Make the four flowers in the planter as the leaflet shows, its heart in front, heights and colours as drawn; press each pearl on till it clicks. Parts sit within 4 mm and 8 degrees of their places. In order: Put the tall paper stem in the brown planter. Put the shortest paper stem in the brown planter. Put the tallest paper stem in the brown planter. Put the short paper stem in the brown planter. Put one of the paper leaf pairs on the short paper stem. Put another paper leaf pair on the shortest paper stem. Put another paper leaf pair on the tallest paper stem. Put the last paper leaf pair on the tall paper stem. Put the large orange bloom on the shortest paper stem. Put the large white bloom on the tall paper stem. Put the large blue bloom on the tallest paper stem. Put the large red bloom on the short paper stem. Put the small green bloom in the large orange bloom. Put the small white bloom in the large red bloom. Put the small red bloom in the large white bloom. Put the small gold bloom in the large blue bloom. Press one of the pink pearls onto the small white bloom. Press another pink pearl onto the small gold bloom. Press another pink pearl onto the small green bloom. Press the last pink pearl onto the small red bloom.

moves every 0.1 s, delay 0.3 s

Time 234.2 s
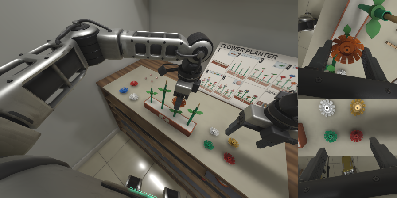C547 R574584283500600500588500452079e623520230 L527580319500600500543500590055e455524322

L500510500
L500508500
hold
hold
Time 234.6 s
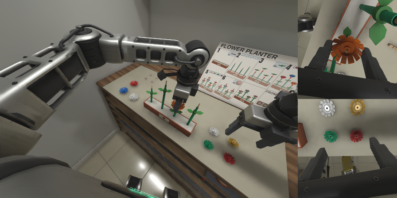C547 R574584283500600500588500452079e622520230 L527585319500600500543500590055e455526322

hold
L500500500500500500512
hold
hold
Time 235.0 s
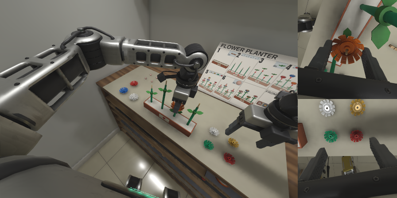C547 R574584283500600500588500452079e623520230 L527586319500600500543500590055e455527322

hold
L500494500
L500483500
L499470501
L498460502
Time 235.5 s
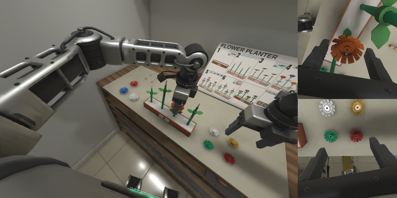C547 R574584283500600500588500452079e623520230 L527586319500600500543500590067e455527322

L491462506
L482473513
L472488520500500500503
L463501526
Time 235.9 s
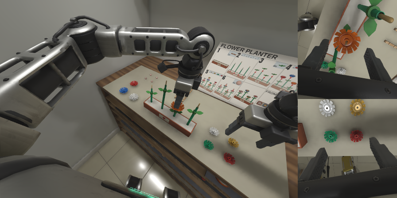C547 R574584283500600500588500452079e623520230 L527574320500600500544500590067e454521322

L459507530
L457510531
L457510531
L457510531500501501500
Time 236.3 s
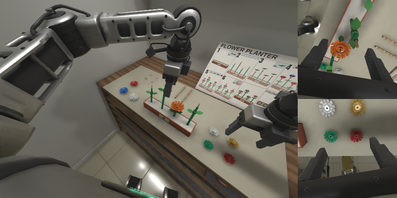C547 R574584283500600500588500452079e622520230 L515568328500600500544500590070e443519323

L457510530500501501503
L457510530
L460512529500500500500
L464516526
